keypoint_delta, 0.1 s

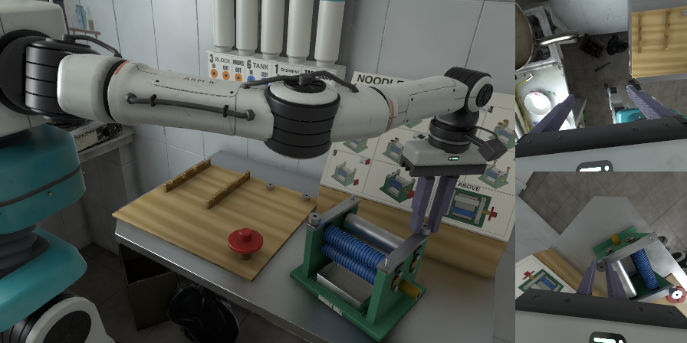R 324 408 560, 0 100 0, -99 0 -10, 24. L -523 172 959, 0 100 0, 87 0 -49, 128. Base. Camera 578, 1 47 88, 100 -2 0

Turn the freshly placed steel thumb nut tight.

R499500499514500500484500498 L500500500 B500500500
